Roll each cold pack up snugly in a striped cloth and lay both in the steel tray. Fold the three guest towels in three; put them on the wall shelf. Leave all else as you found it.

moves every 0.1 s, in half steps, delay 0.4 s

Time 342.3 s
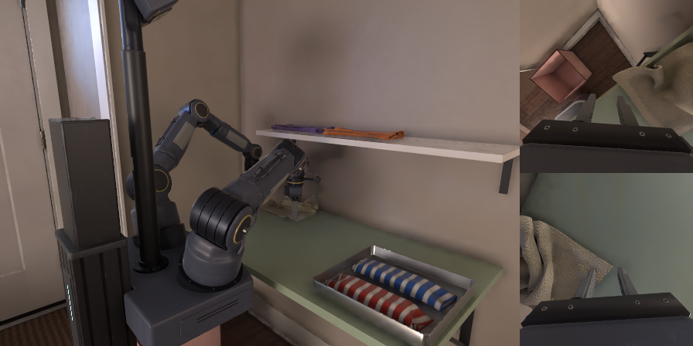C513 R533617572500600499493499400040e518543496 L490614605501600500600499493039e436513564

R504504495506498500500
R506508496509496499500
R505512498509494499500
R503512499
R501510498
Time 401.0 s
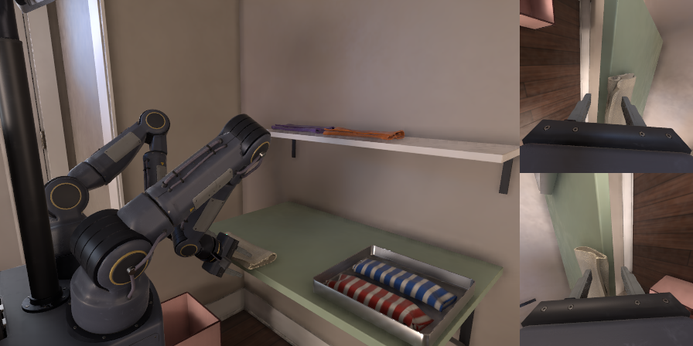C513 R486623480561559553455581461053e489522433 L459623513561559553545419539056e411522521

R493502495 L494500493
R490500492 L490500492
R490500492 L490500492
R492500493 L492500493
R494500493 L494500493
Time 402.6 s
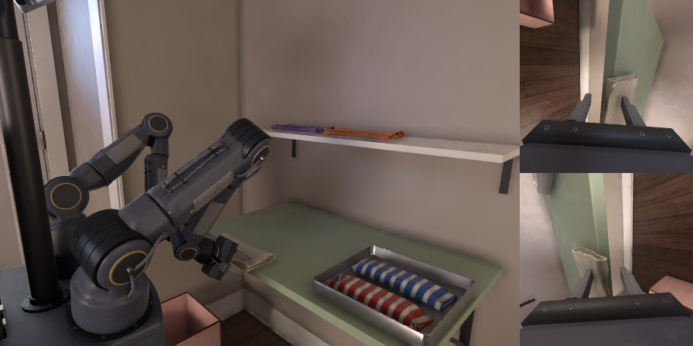C513 R486625480561559553455581461049e490525435 L458624512561559553544419539052e413524522

R500492500500500500496 L500492500
R500492500 L500492500500500500496
R500492500500500500496 L500492500
R500492500 L500492500500500500496
R500492500500500500496 L500492500
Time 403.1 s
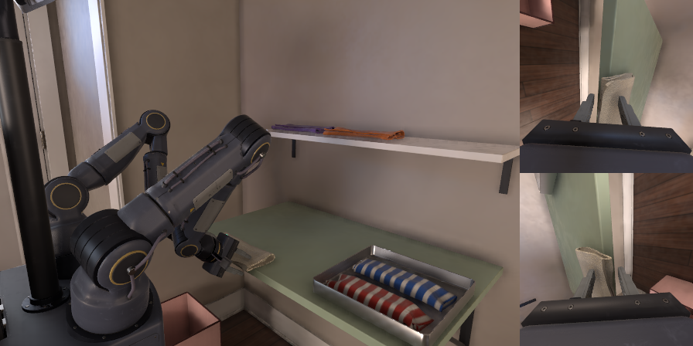C513 R486623481561559553455581461038e489523433 L459623512562559552545419539044e411522521

R500492500 L500492500500500500496
R501494498502500501496
L498496499500500500496
R499498497500500500496
R498498499 L500498500501500498496
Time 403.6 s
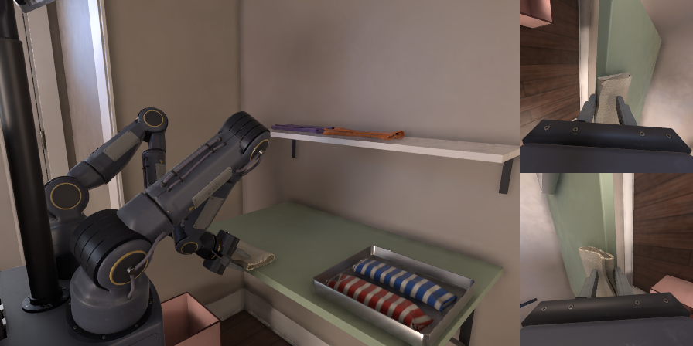C513 R487621481561559552455580461030e489521432 L459621513562559552545419539032e410520521

R498498499501500498496
L498500499500500500496
R498500499500500500496
L498498499500500500496
R501498498500500500496
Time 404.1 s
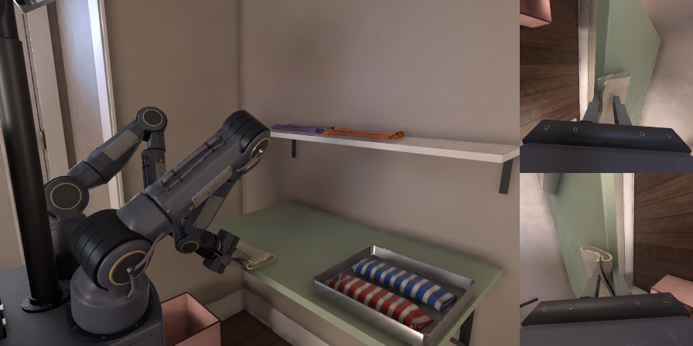C513 R487621481561559553455580461018e489520432 L459620513562559552544419539024e409520521

R501498498 L501498498500500500496
R499500497500500500497
R498500499 L499500497502500501497
L498500499
L498500499500500500497
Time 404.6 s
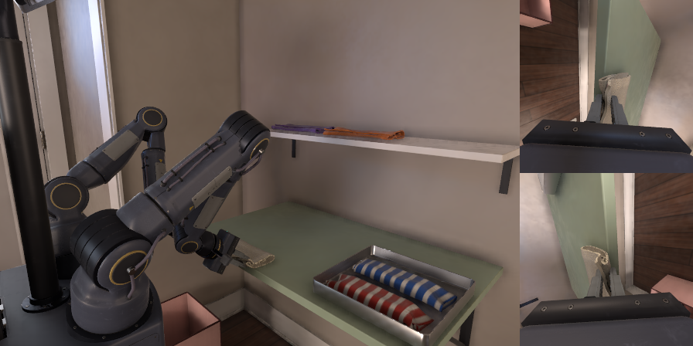C513 R487621481561559553455581462012e489520432 L459620513562559552544419539013e409520521

R498498499500500500497
hold
hold
hold
hold
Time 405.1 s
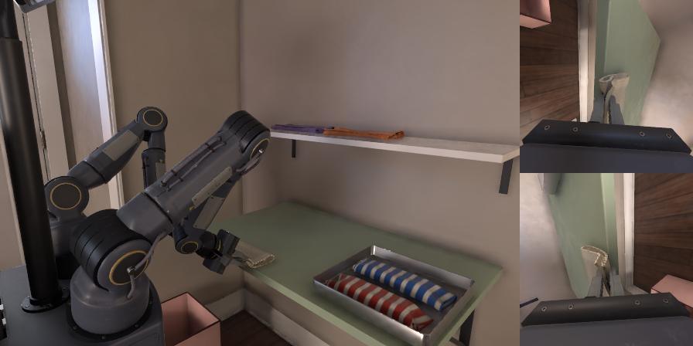C513 R487621481561559553455581461010e489520432 L459620513562559552545419538008e409520521

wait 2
R499496497 L499494497
R499488497 L499488497
R497476497497500501500 L497476497499498502500
R495464496497500503500 L495464496499498504500
R497450497 L498450495499500504500
R499440497 L499442497
R502432501501500498500 L502432501501500498500
R504426501503500497500 L503426503503500497500
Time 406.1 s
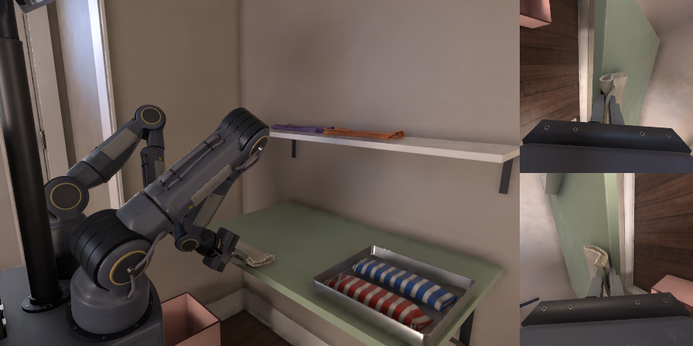C513 R487618481561560552455580461010e488518430 L459618513561559552545420539008e408517520

R505422504503500497500 L505422504503500497500
R505418504503500497500 L505418504504500495500
R506418507504500495500 L506418507504500495500
R506420507 L509420505504500495500
R509420505503500497500 L509420505
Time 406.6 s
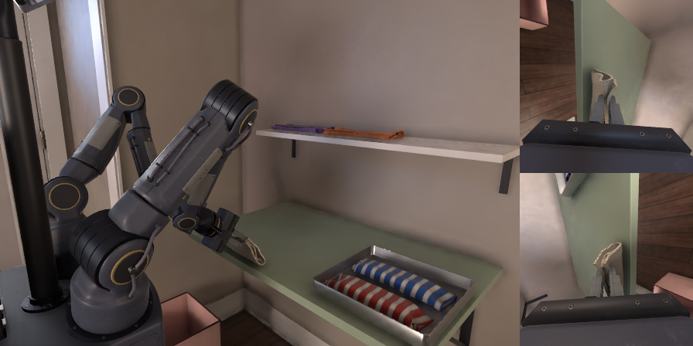C513 R487603481561560552455580461010e482504418 L459603512560560553545420539008e395502513

R509422505504500495500 L509422505503500497500
R511426504 L511424504504500495500
R514424503503500497500 L515424501504500495500
R518426498503500497500 L518424498503500497500
R523424496504500495500 L522422498503500497500
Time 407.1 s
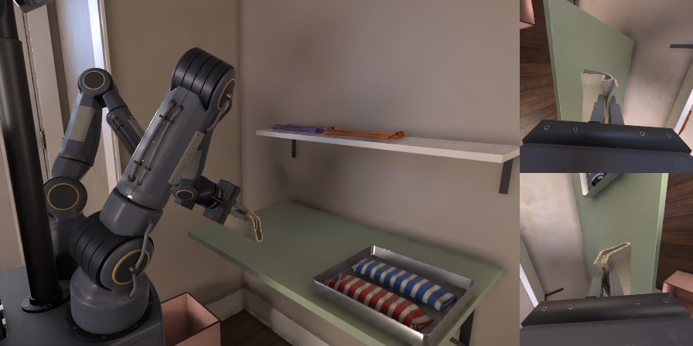C513 R489582482562557554457582463010e472492401 L461582514562556554543417537008e377490503

R526424495504500495500 L525424497504500495500
R526424495 L526426495504500495500
R529426492503500497500 L528426494503500497500
R531428490504500495500 L531426492503500497500
R533428491 L531428490504500495500
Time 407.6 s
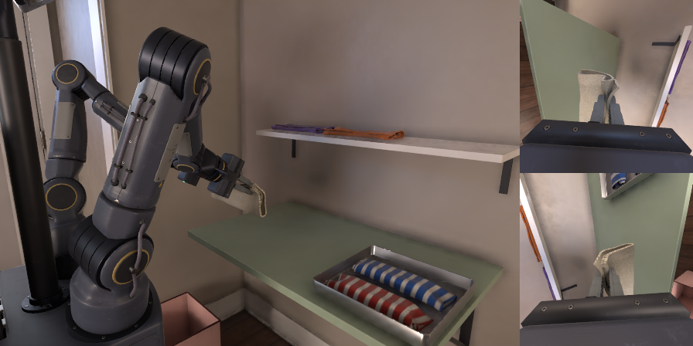C513 R493563483564553556460585465010e464487386 L465562514564553555540415535008e365486496

R533426493503502497500 L533428493504500495500
R533430493503502497500 L533430493504500495500
R533432493504500495500 L533430493504500495500
R533432491 L535434492504500495500
R535434492504500495500 L535434492
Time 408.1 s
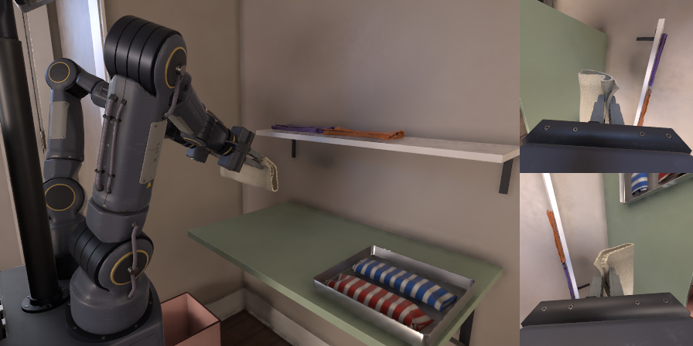C513 R501544481565550557463587467010e457485375 L473543513566550557538413532008e363486494

R539434493504500495500 L538434495504500495500
R541436494504500495500 L541436494504500495500
R543436493 L543438493504500495500
R546438492504500495500 L546438492504500495500
R541446492 L541446494504500495500
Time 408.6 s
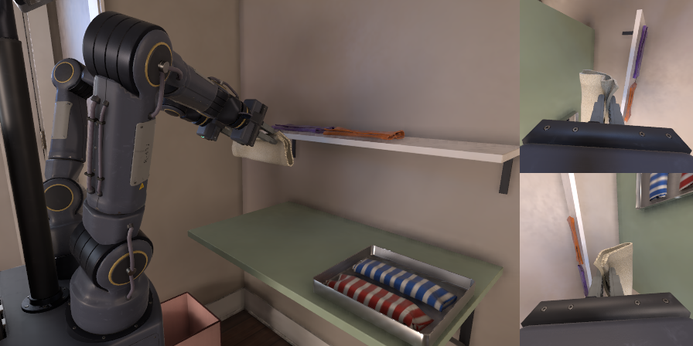C513 R510526480567546558465589470010e454485370 L483526511567546558535411530008e368486494

R536454494503500497500 L536454494504500495500
R525468497 L525466497
R515480495501502498500 L516478497
R505488498 L505490498
R500494500501500498500
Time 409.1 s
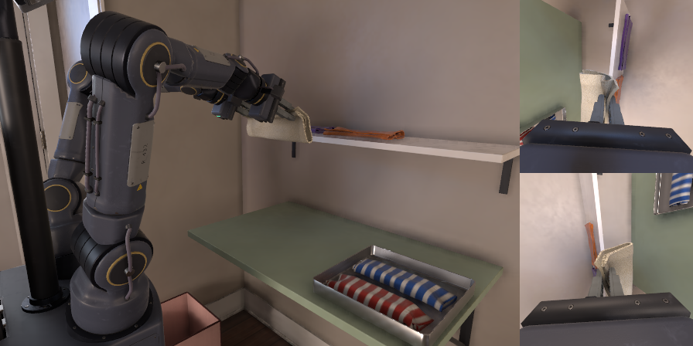C513 R522510478568542560468591473010e453485370 L495510510569542559532409528008e378487495

hold
hold
hold
R496498499
hold
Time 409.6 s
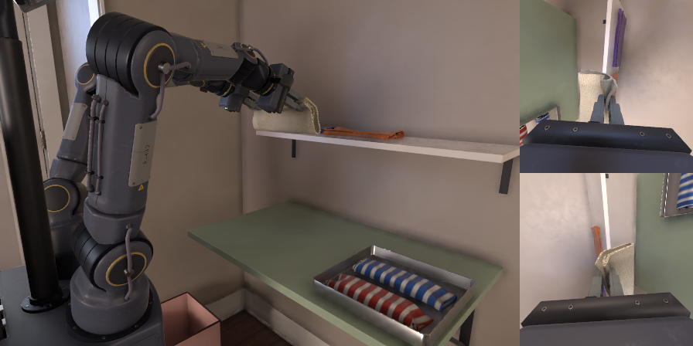C513 R526505478569541560469591473010e454485371 L499505509569541560531409527008e383488494

L496496500
R496498499
hold
hold
hold
B501499500
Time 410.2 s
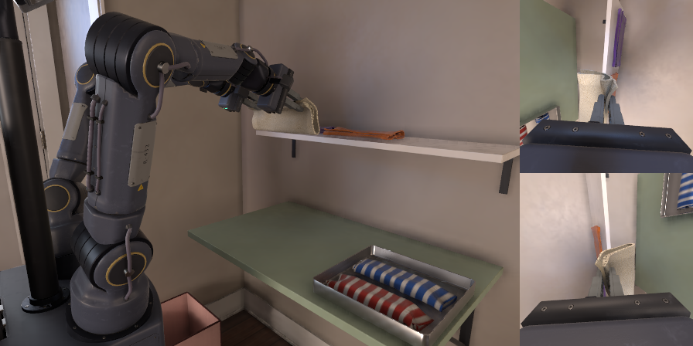C513 R526505477569541560469591473010e454485371 L499505509569541560531409527008e383488494

B506495500
R498498499 B513488500
B522479499
B531472499
B538465499
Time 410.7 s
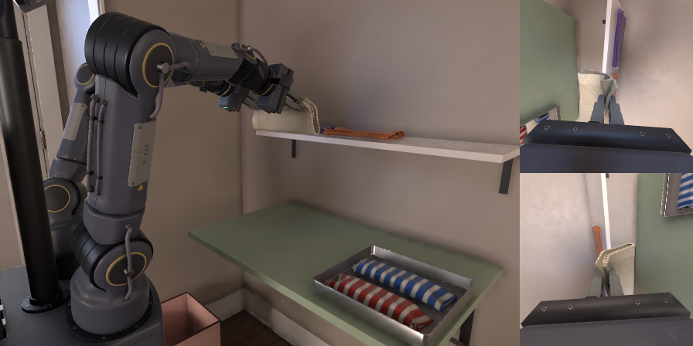C513 R526505477569541560469591473010e454485370 L499505509569541560531409527008e383488494

B543460500
L501500498 B547456499
B550454499
B551453499
B550454499
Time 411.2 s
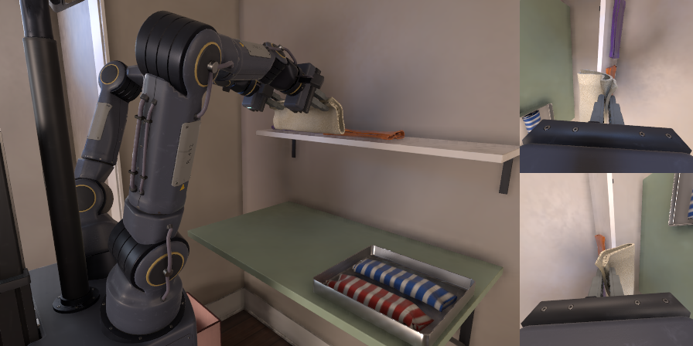C513 R546505477569541559469591473010e471485370 L519505509569541560531409527008e400488494

B547457499
B543460499
B537466499
B531471499
B524478500
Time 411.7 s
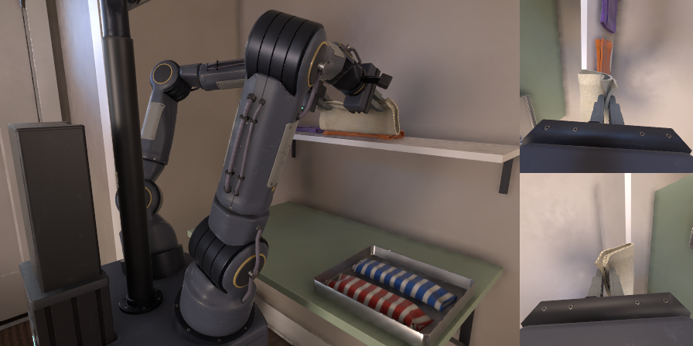C513 R582505475570541559469591474010e506485369 L555505507569541559531409527008e435488493

B515487500
B507494500
hold
hold
hold
